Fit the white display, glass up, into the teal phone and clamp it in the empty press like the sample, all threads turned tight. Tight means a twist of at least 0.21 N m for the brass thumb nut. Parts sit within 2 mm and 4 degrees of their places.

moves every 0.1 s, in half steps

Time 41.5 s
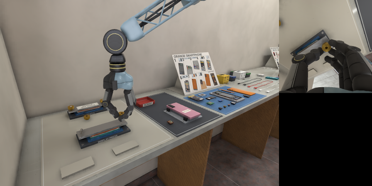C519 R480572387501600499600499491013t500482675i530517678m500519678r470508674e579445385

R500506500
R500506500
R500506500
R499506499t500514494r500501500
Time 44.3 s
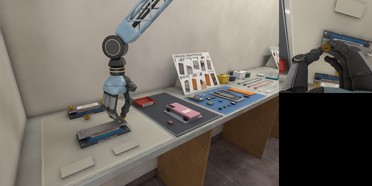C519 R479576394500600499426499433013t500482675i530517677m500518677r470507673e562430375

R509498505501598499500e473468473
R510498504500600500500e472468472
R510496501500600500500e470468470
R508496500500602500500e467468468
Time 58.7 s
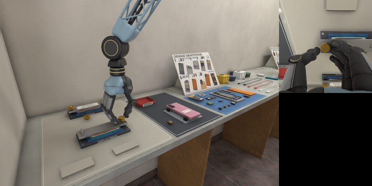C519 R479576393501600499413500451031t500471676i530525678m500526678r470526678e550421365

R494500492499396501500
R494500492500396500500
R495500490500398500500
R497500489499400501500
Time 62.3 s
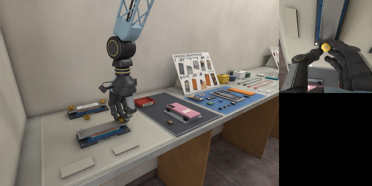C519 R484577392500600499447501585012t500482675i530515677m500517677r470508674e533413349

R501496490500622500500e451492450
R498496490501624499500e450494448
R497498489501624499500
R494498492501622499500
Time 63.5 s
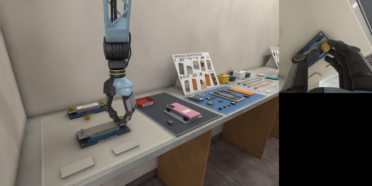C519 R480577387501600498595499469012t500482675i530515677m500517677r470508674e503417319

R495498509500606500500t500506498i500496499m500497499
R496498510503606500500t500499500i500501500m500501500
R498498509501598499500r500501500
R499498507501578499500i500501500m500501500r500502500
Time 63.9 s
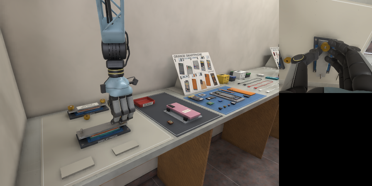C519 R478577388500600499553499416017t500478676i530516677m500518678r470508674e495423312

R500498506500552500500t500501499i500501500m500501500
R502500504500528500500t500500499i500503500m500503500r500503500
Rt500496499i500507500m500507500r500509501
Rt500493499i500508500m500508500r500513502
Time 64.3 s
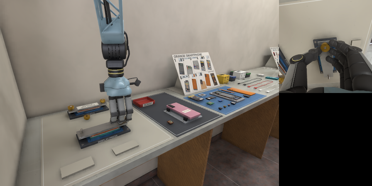C519 R478577389500600498538498408021t500476675i530519677m500521678r470512674e493425310

Rt500493500i500506501m500505500r500512503
Rt500494501i500504501r500508503
R500498500503494500500t500499501r500505502
R501498499500480500500
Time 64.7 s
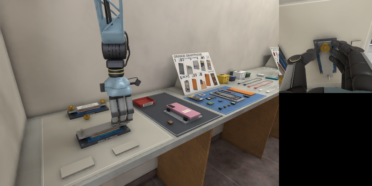C519 R479577389501600499541499409033t500470676i530525678m500526678r470525678e493425310

R503498497500458500500t500502500
R506500497500432500500
R508500494500410500500
R508498494500400500500
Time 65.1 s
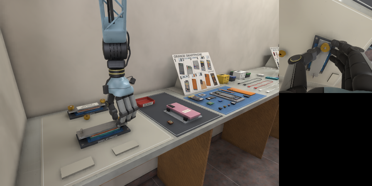C519 R480577388501600499581499441031t500471676i530525678m500526678r470525678e497421314

R510498498500396500500
R511500499500396500500
R511500499500394500500
R511500502499392501500
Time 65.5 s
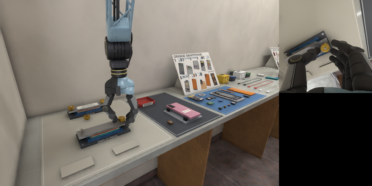C519 R482577388501600500599499512031t500471676i530525678m500526678r470525678e506416322

R512498505499388501500
R510500507500386500500
R508498510500386500500
R506498508499388499500
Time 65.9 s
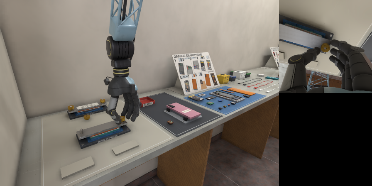C519 R483576389501600500560500580031t500471676i530526678m500526678r470525678e515413331

R505500513500386500500e553494554
R502502513499382501500e555498556
R499500513499382501500e552502553
R496500510500382500500e548504549
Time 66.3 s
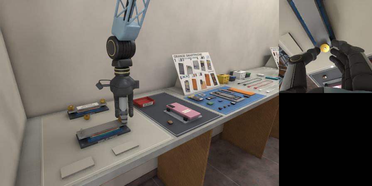C519 R484577391500600499491501600031t500471676i530526678m500526678r470525678e525412342

R495500509500382500500e546506547
R493500507500380500500
R493500507499382501500
R490500505499384501500
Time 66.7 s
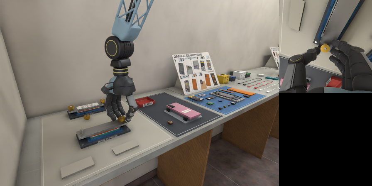C519 R482577393500600499419501559031t500471676i530526678m500526678r470525678e535414351

R492500503500386500500
R490500499500386500500
R490500496500388500500
R491500498500390500500
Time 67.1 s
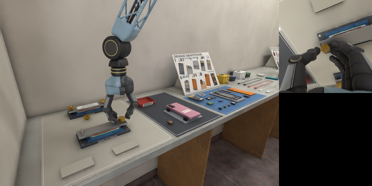C519 R480576393501600499404500473031t500471676i530526678m500526678r470525678e543417359

R493500496500390500500
R493500493499392501500
R494500492499394501500
R497500492500396500500
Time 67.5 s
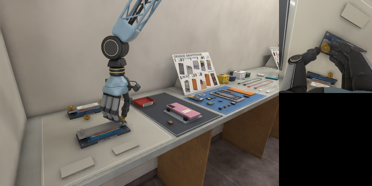C519 R479576392500600499450499413031t500471676i530526678m500526678r470525678e550421365

R498500490500396500500
R498500490500396500500t500501500i500499500r500499500e541528532
R502500491499398501500t500505500i500495500m500496500r500495500e543530533
R504502493499400501500t500508500i500492500m500493500e538528529
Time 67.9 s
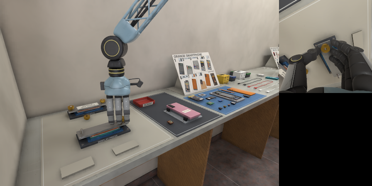C519 R479576390501600499521499402027t500474676i530523678m500524678r470523678e558427372

R501500493499408501500i500495500m500490500r500495500e532524524
R504500493500422500500t500501500i500495500m500501500r500495500
R504500496500444500500t500499500i500496500r500495500
R504500498500466500500t500508497i500497499m500496499r500497499
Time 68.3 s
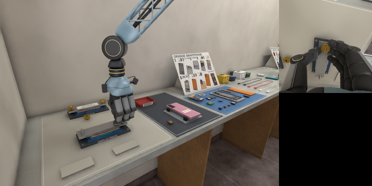C519 R479576389501600499565499424024t500475676i530517678m500523678r470517678e563430375

R500500500500494500500t500519493i500493497m500489497r500494497
R499500501500526500500t500526489i500490496m500485496r500490496
R499500501500556500500
R500500503500582500500t500523490i500493498m500484495r500494498e478480483
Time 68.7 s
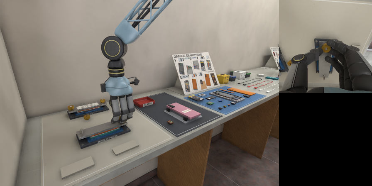C519 R478577390500600499547499412017t500481675i530512676m500521678r470508674e562430375

R502498504500596500500
R502498504500604500500
R502500504501606499500m500483494
R502500504501608499500t500521490
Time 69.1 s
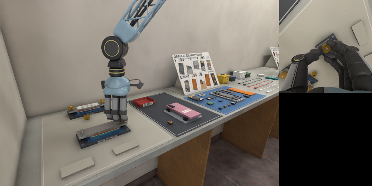C519 R478577392500600499478499402017t500481675i530511676m500521678r470507674e556425370

R503498503499608499500
R504498504500608500500
R506500503500608500500e463478469
R504498501501610499500t500520491i500495497r500501500
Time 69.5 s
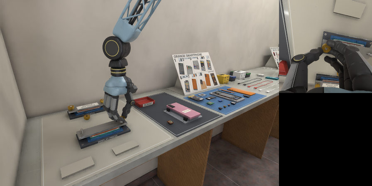C519 R480577393500600499417499444017t500481675i530511676m500521678r470507674e549420364

R504498501501614499500
R506498500501616499500
R504498498500616500500
R504498498500616500500
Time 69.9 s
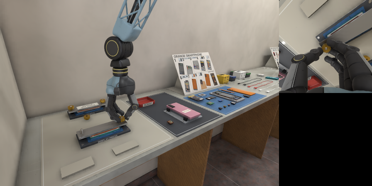C519 R482577393500600499402500520017t500481675i530512676m500521678r470508674e540416356

R503498497500618500500
R503498497501620499500
R501498496501620499500
R501498496500622500500e457492458
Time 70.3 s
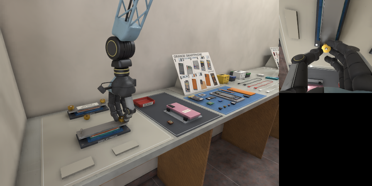C519 R483577391501600499448501585017t500481675i530512675m500521678r470508674e531413348

R500498494500622500500
R498498496500622500500
R497498494501622499500
R496498496501622499500
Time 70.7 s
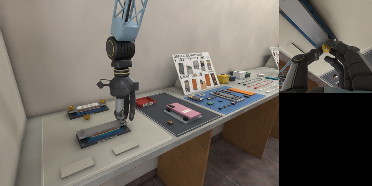C519 R483577389501600499529501596017t500481675i530512675m500521678r470508674e522412339

R496500496501622499500
R496500499500620500500
R496498499501620501500
R494498500501618499500e457512455
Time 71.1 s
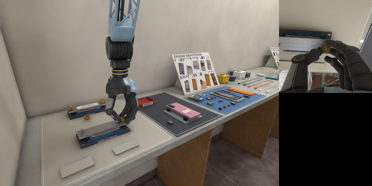C519 R482577388500600499590500544017t500481675i530510675m500521678r470508674e512414329

R496498502501616499500t500521491i500496500m500482494r500499500
R496498502500614500500
R497500503501612501500i500498500m500480493
R497500503501608499500
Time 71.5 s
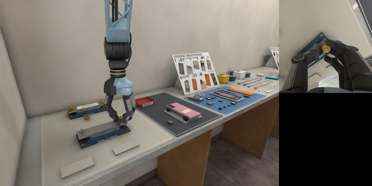C519 R480577388500600499596500471018t500481675i530509676m500522678r470507674e504417321

R500500503501596499500
R500500503500580500500t500520491i500500499m500481493r500501500
R504500501500558500500t500519492i500501500
R504500498500538500500t500519492i500503501
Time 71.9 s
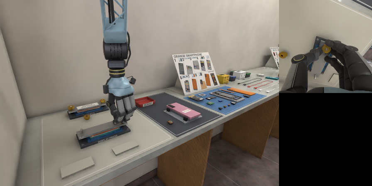C519 R479577389500600499572499431020t500480675i530507675m500523679r470507674e498421315

R504500496501522499500
hold
R505500494500504500500
hold
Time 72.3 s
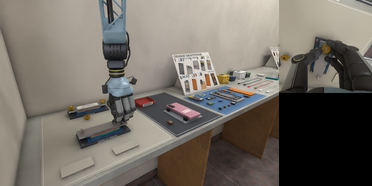C519 R479577389500600499568499427018t500480676i530511676m500521678r470508674e497422314

Ri500499499m500482493
R506500497500508500500
R503500497500530500500
R501498499500550500500t500521491m500482493
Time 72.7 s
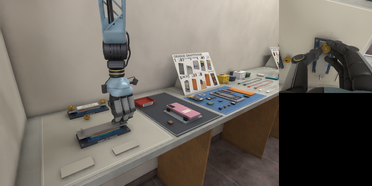C519 R479577389500600499559499419017t500480675i530510675m500520678r470508674e496422314

R503498500500552500500
R503498500500540500500t500515494m500488496
R504498498500524500500t500504498m500496499
Rt500499500i500502500m500499500
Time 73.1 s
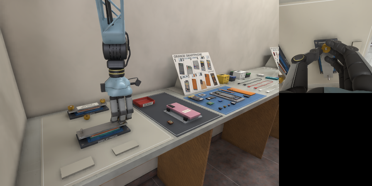C519 R479577390500600499540499409018t500480676i530508675m500521678r470508674e494425311

Rm500500499r500501500
Rt500500499i500504501m500501500r500502500
Rt500501499i500504501r500502500
Rt500499499i500506501m500504500r500504500
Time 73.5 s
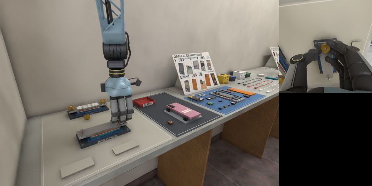C519 R479577389500600499539499408023t500476676i530512675m500522678r470509674e494424311

Rt500495500i500514502m500506500r500511502
Ri500516502m500505500r500513503
Rt500495500i500510502m500502500r500511503
Rt500498500m500499500r500507502
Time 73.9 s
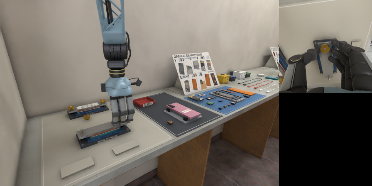C519 R479577389500600499538499408033t500471676i530526678m500527678r470522677e494424311

Rt500500499m500499500r500504502
Rt500501500r500503501
R500500500
hold
R500496500
R500484500
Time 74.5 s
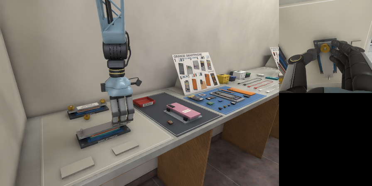C519 R479577389500600499538499408032t500471676i530526678m500526678r470526678e494424311

R499466501500496500500
R487446505500482500500
R471438511499466499500t500499500i500501500m500501500r500502500
R440454524499448499500
